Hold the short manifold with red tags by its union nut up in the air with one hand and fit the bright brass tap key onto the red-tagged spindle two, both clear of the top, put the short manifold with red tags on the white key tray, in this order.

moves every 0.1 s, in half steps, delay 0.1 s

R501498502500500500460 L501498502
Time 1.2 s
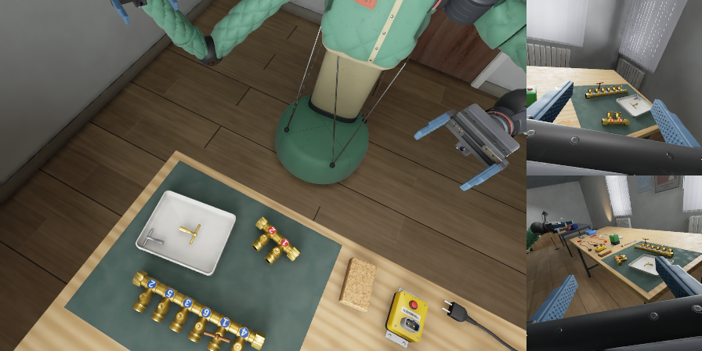C562 R445625423553507416415500447110e464727515 L591616325415507448448497585110e756650377

R502500495502504499460
R503502485504508498460
R509508469506516495460
R510514450511524490462
R511520438512530489500
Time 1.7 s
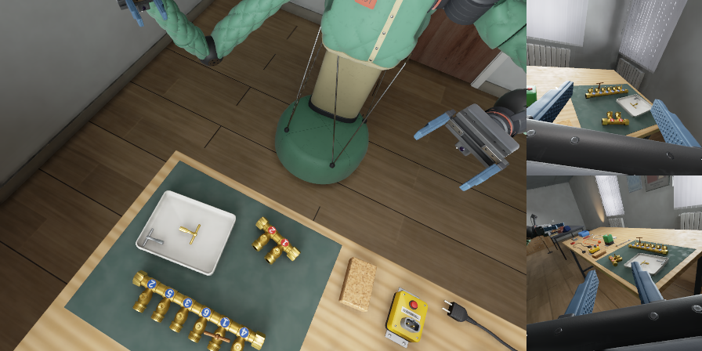C562 R446626418546509412411505454037e465727516 L591616325415507448448497585110e756650377

R514522435515534490500e508506494
R514522435514536488500
R513522433514536488500
R511524434516536487500
R512522436516534487500e500498464
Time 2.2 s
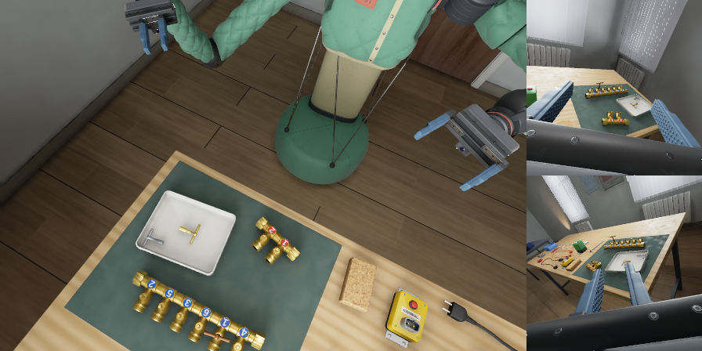C562 R449633400519518404403519484031e466729515 L591616325415507448448497585110e756650377

R512522436514536488500e504498451
R513522437515536490500e506498445
R512524436514536488500
R513522437514534488500
R513522437516534487500
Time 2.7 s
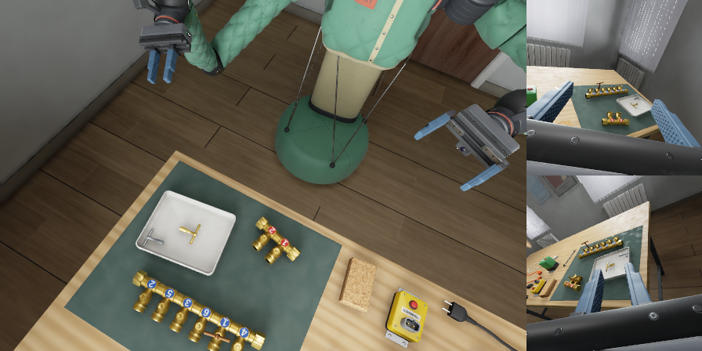C562 R452640382491531405406530519031e467728503 L591616325415507448448497585110e756650377

R514522439516534487500
R512524440514534488500
R513524442515534490500e514484421
R514524439516534487500e486464438
R513522442514534488500e465448453
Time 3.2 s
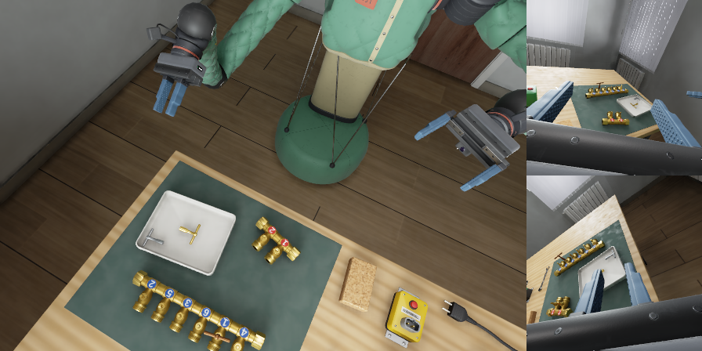C562 R456647365467546418421534551031e470725483 L592617325415507448448497585110e756650378

R514522444514534488500e439426464
R516524443516534487500e419402469
R512522444516532487500e425394464
R513522446514532488500e451406449
R515524445514534488500e477422433
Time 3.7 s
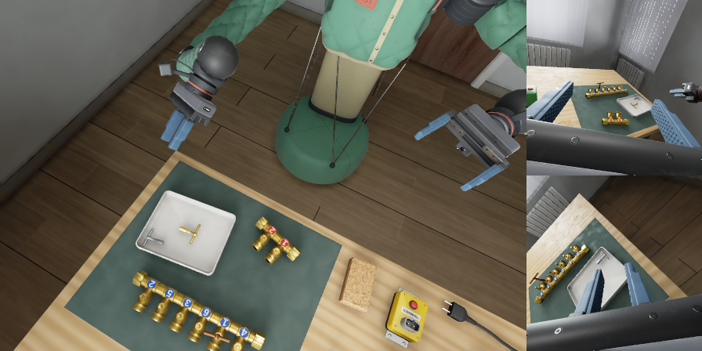C562 R460653349450561439445532577031e454704473 L592616325415507448448497585110e756649378

R517522444516534487500e498432420
R517522444515532486500e506434419
R518522443513532486500e511436420 L500496504
R517522446514532488500e515436420
R518522448516532487500e517432424
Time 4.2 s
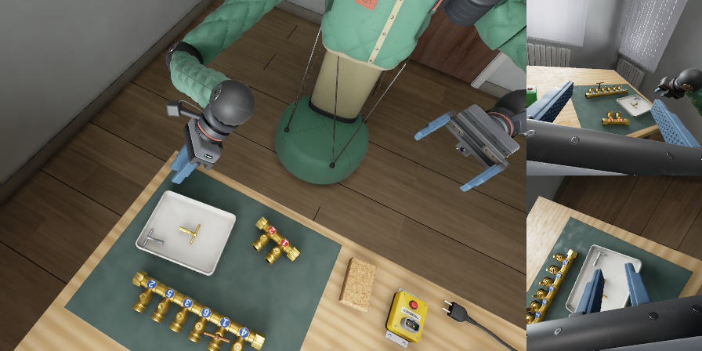C562 R464661333441573465476525594031e452684454 L592616325415507448448497585110e756650378

R519530450516532487500e507412431
R518536455514532488500e499394440
R515544459513534486500e506396441
R514546461513534486500e523416439
R517546462513532486500e537434436
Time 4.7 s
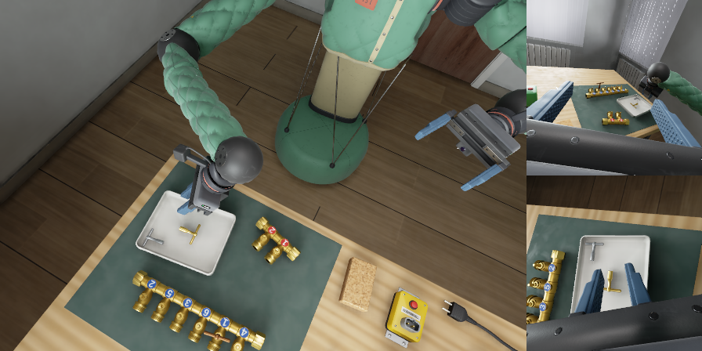C562 R469671320443582495508512599031e453660437 L592616325415507448448497585110e756649378

R517546462513530486500e547448433
R513536469511526490500e549466441
R511524478507518492500e542480454
R506512490502510495500e527490470
Re517502485
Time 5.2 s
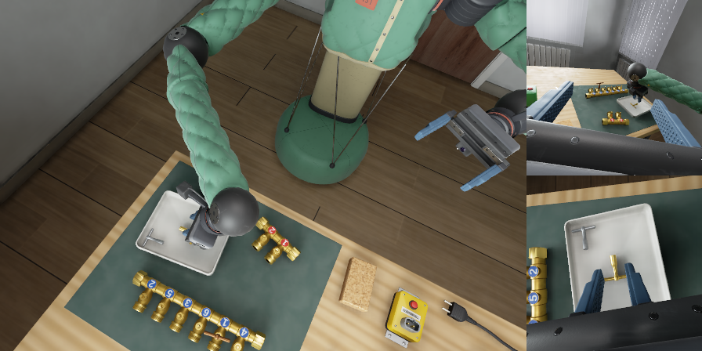C562 R473681311452586516531500595031e462647424 L592617325415507448448497585110e756649377

R499498503500500500500 L497496504
hold
hold
hold
R499496503 L500496504
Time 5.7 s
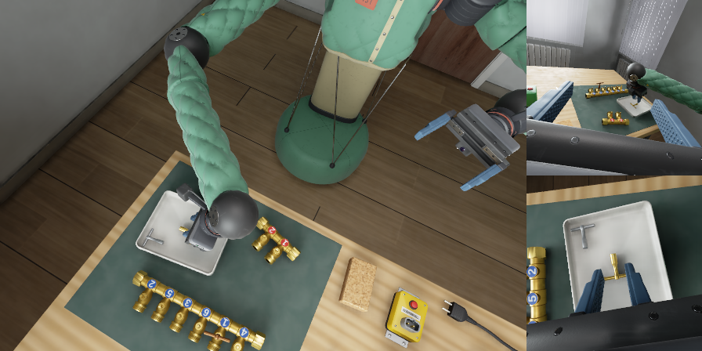C562 R473682311452586516532500595031e463647423 L592616325415507448448497585110e756649378

R498494505
hold
hold
hold
R497506504e509498491
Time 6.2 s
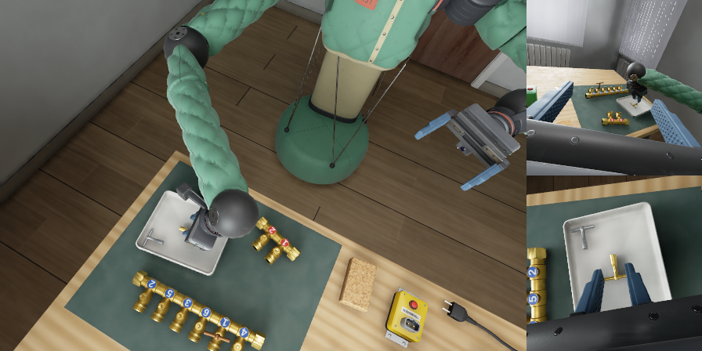C562 R473681311452586516532500595031e462647424 L592616325415507448448497585110e756649378

R496518505e504494495
R491528505499500498500e501488497
R491534505e502492499
R493532504e506496495
R497526504497500499500e507498492
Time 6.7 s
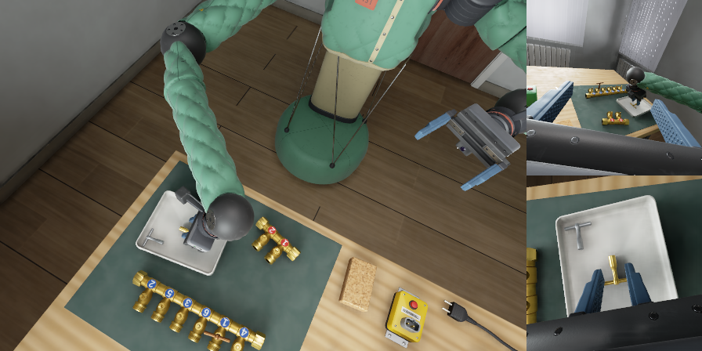C562 R471688312453587516532500595031e461645425 L592616325415507448448497585110e756649378

R497514504e505492493
R499508503e510494488
Re512496487
hold
R499498503
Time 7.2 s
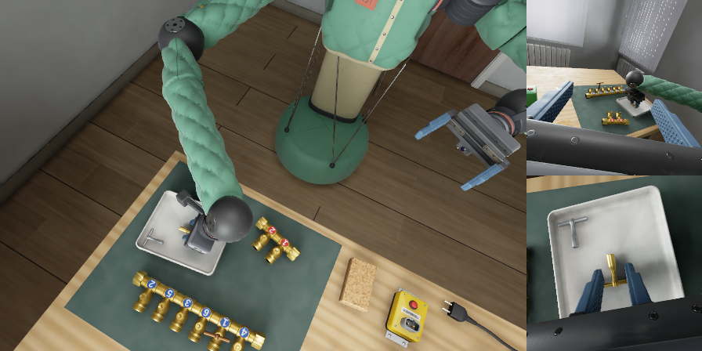C562 R471692312453587515532501595031e460642425 L592616325415507448448497585110e756649378

hold
R499498503500500500470
hold
hold
hold
hold
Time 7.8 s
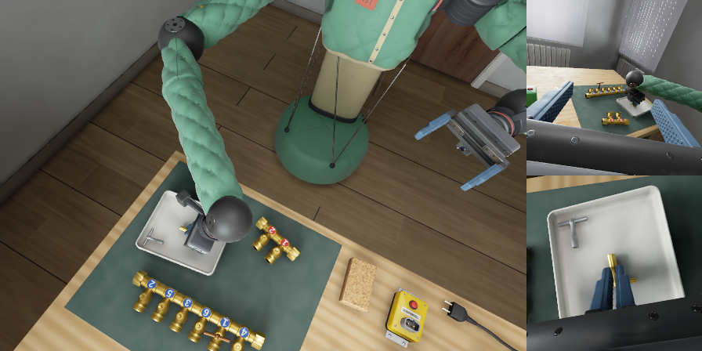C562 R471692312453587515532501595006e459642425 L592616325415507448448497585110e756649378

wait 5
R499490503 L493500499497502499460
R499480503e510486488 L482508496496508497460
R500458500495498498500e503464489 L466518490493516495460
R503434496489496497500e496456497 L446530483487522493460
R506420495486494494500e494462501 L435538479485528492460
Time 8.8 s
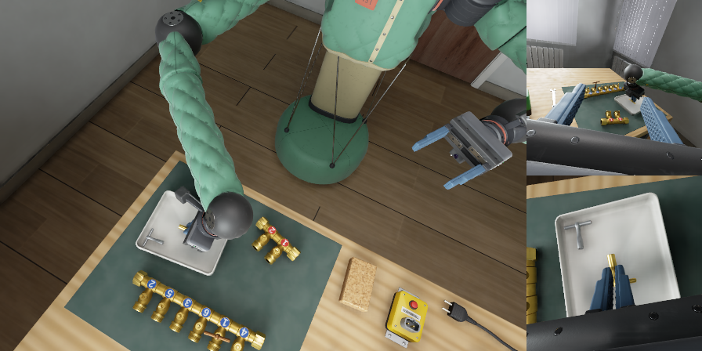C562 R471686311453587513531503595006e459638426 L587620323411508455455502589067e754649376

R511422490484494495500 L435540479485528492478
R515428486485494497500 L445532481487524491500e463454463
R512448489489496497500 L461522490490518494500e471444470
R506470495493498499500 L479510497495510496500e483442480
R502484499496498500500 L488504499498506496500e486446487
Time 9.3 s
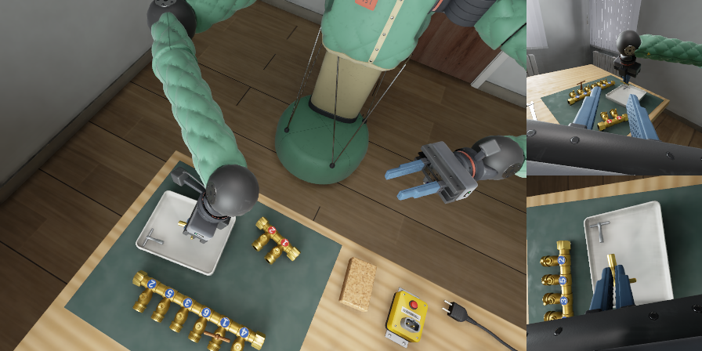C562 R474670308456590500526513596006e456629428 L573629317404509473475515596038e746639367

R502482499 L487502502496504497500e484438486
R503484501496498497500 L482506505497506499500e482422482
R504484500 L484506504499506498500e479408486
R502486499497500499500 L489506501498504496500e478404489
R503482496496500500500 L487502502496504497500e471400488
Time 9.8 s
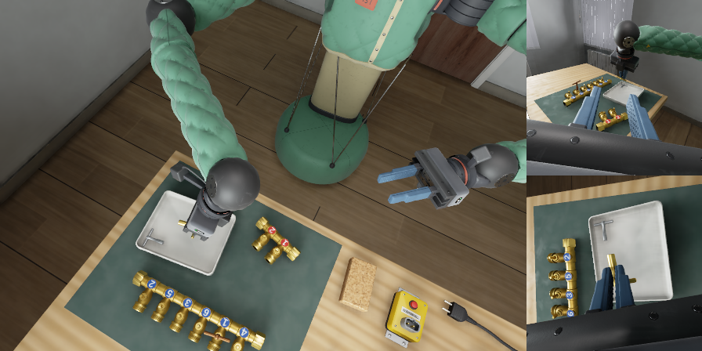C562 R475666307457590497525515596006e455628428 L570631316403510478480516597038e744623365

R504480498 L485502505497504499500
R503486501497498499500 L488508504498504496500e461404490
R504482498496498497500 L490504498498504496500e460402491
R502484499496498497500 L490500498496504497500e460420491
R502484499496498500500 L487504500496504497500
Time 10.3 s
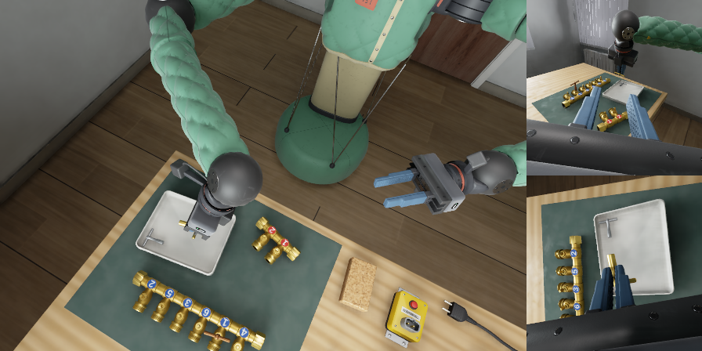C562 R476662306458590494525518595006e455626428 L568632315402511481484519597038e740601365

R507472496493498499500 L479512499497508495500
R512442489487496497500 L468520494495516489500e416404480
R515422486484494495500 L460524491492522484500e394398478
R518408482479492495500 L460528491494526479500e382398480
R521402480478490493500 L464528491496528475500e379408483
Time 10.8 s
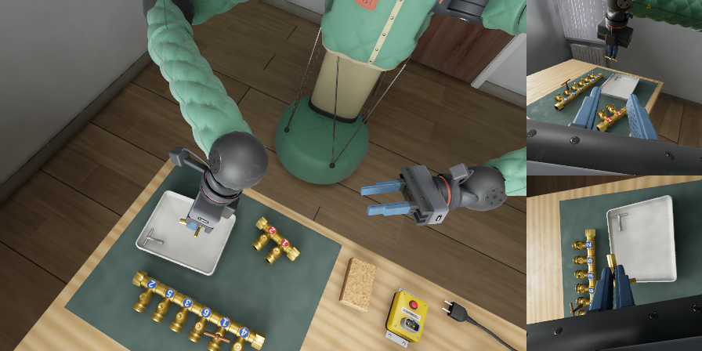C562 R479650303460590483522527594006e455622429 L561638313402519494499524597038e726582362

R523396479477490494500 L466526490495528473500e380426485
R521400480477492494500 L469526491497526472500e386450484
R520398478478492496500 L469526491497526472500e389468480
R520404481479490495500 L469526491495528473500e394486478
R515426486484492495500 L470526490495528473500e400502475
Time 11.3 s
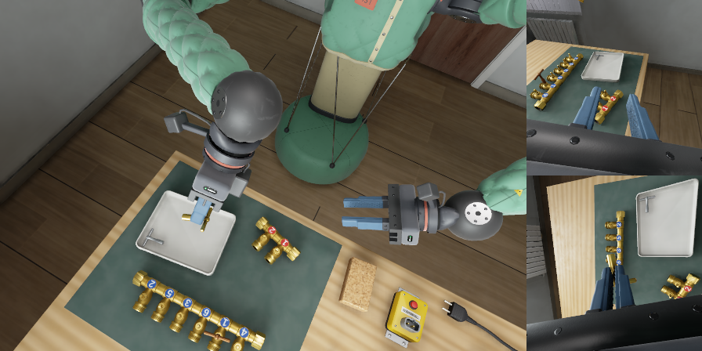C562 R485623297467586462516545588006e455613429 L552645309411542517529524593038e700563360

R509450491489496497500 L470526490495526473500e406516474
R505470497493498499500 L470526490497526472500e407528471
L471526492497526472500e410538469
L472524489496528475500e412546469
L472522489496528475500e412554469
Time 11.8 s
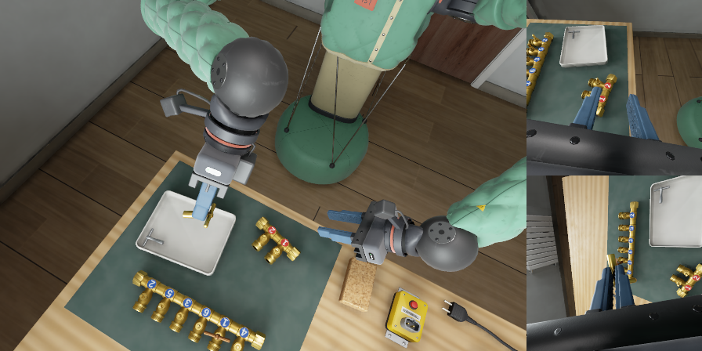C562 R486615295470584455514551585006e455610429 L544653306431563536557516581038e679564355

L475524490496526475500e409556472
L477526489496526475500e408556477
L479526490495526473500e407566476
L480530492495528473500e409576477
L484534490495528473500e406584478
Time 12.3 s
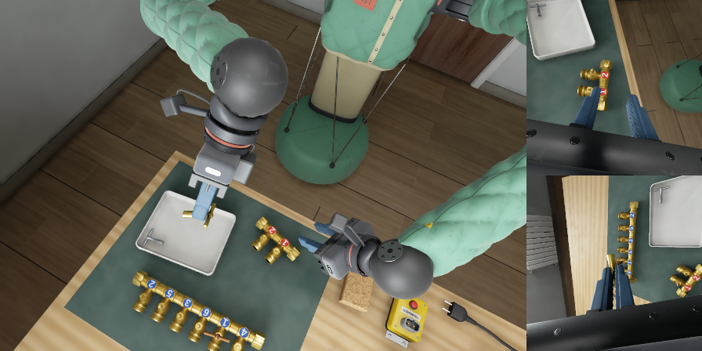C562 R486615295470584455514551585006e455610429 L538661303459577548577502563038e660574350

R501496502 L484534490496526475500e406586483
L484534490496528475500e400592488
L486534489495528473500e388586496
L486534489495528473500
L486532489495528473500
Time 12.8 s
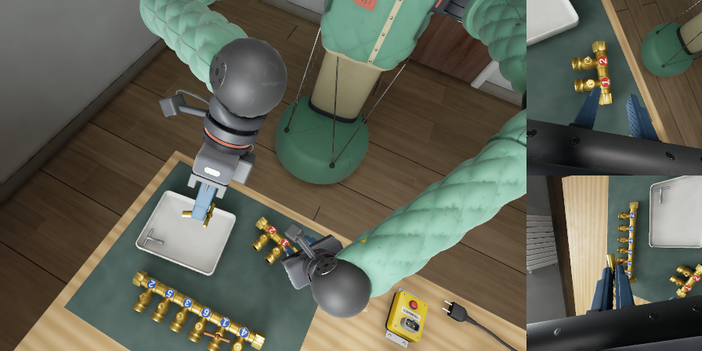C562 R486615295470584455514551585006e455610429 L534671299492585552589483542038e639590347

L486530489495528473500
L487526491496526475500
L490520494497520481500
L496512497496512488500
L504502498497506495500
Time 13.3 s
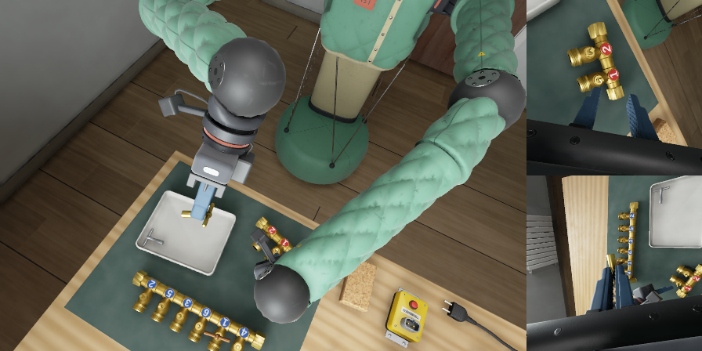C562 R486615295470584455514551585006e455610429 L530678296520585549591465523038e614602352

R507494501
hold
R503498501 L504498503
R501498502
L504498503
